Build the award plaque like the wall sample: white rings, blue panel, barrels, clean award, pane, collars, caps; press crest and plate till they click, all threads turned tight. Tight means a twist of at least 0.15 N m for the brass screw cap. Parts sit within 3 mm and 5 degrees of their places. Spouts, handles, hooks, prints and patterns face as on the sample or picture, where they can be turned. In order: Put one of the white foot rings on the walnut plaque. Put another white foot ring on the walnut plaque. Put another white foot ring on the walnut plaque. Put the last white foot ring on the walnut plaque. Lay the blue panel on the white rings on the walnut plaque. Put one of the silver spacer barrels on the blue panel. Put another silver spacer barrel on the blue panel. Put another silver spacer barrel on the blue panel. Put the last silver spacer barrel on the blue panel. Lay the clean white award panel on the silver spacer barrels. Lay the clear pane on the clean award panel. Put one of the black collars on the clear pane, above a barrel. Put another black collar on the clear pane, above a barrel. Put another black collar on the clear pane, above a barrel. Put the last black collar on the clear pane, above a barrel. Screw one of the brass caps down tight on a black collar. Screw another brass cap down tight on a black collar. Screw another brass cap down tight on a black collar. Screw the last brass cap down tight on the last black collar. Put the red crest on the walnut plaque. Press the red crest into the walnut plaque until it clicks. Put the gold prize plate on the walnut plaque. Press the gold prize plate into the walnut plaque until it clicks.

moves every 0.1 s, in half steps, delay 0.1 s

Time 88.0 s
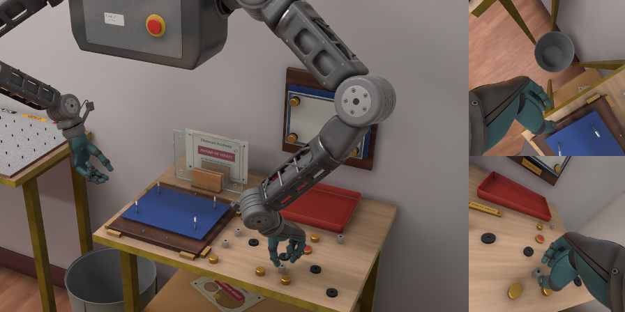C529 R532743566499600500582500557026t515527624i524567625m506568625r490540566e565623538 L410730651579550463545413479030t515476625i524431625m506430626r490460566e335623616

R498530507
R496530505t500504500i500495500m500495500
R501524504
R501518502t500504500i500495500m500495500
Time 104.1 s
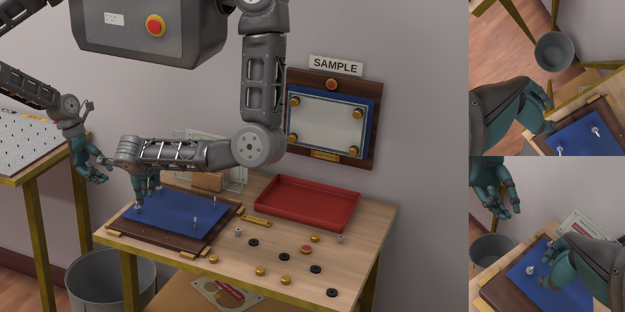C529 R442732621499600502527498596027t515526624i524568626m506567625r490540566e515659559 L410730651579550463545413479030t515476625i524431625m506430626r490460566e335623616

R614494471500534500500e565476463
R612498472500534500500e564474466
R613500474500534500500e561472468
R613504474499534498500e557470469
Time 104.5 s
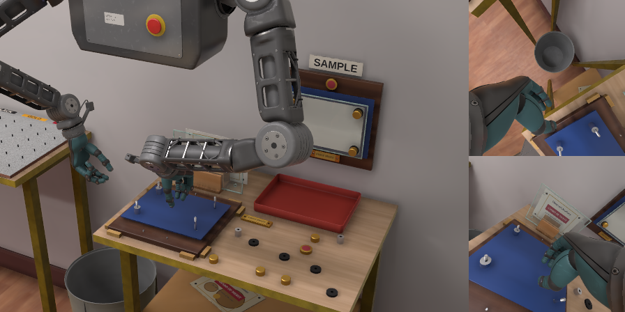C529 R465731615499600501548499587027t515526624i524568626m506567625r490540566e528654551 L410730651579550463545413479030t515476625i524431625m506430626r490460566e335622616

R611508473499534498500e553468474
R609520475499536498500e547470479
R606532474498536501500e541474484
R601544473498534501500e534480489
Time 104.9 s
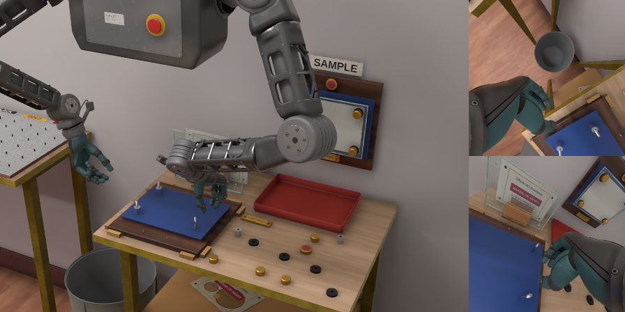C529 R487733610500600500568500573027t515526624i524568626m506567625r490540566e539648545 L410730651579550463545413479030t515476625i524431625m506430626r490460566e335622616

R593548477499530498500e526486495
R571540484499524498500
R547528489500516500500
R522514493500508500500
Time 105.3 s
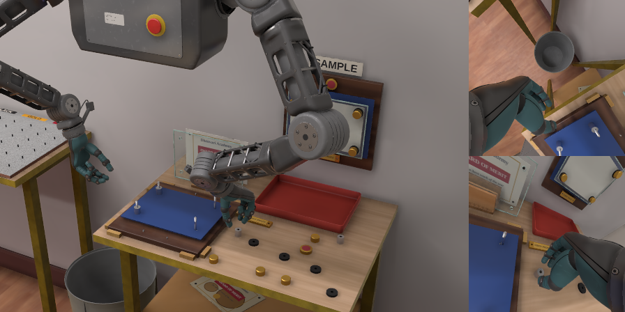C529 R504742606499600500581501559027t515526624i524568626m506567625r490540566e545645544 L410730651579550463545413479030t515476625i524431625m506430626r490460566e335623616

R508504497500504500500
hold
hold
hold
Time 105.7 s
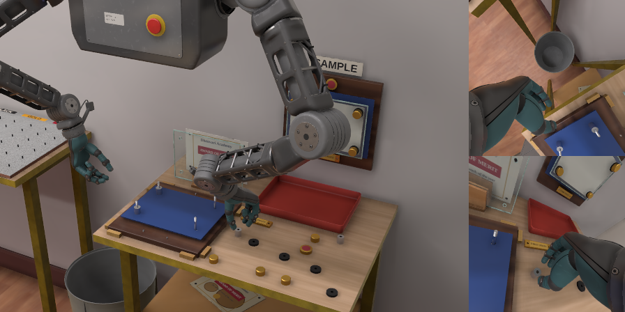C529 R506743606499600500583501556027t515526624i524568626m506567625r490540566e545645544 L410730651579550463545413479030t515476625i524431625m506430626r490460566e335623616

R497512502
R495524506500498500500
R494530509
R496530505t500505500i500493500m500495500
R498524504
